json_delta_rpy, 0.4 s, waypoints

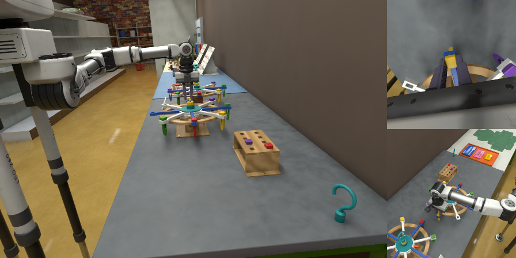R 703 362 117, -1 -2 -100, 99 -13 0, 19. Base. Camera 497 -791 402, 18 92 -36, 98 -21 -6

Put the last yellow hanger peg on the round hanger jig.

{"arm": {"position": {"x": -3.3, "y": 0.8, "z": -0.1}, "rotation": {"roll": 0.0, "pitch": -0.1, "yaw": 1.3}, "grip": 0.00}, "base": {"forward": -0.1, "left": 0.0, "turn_left": 0.0}}
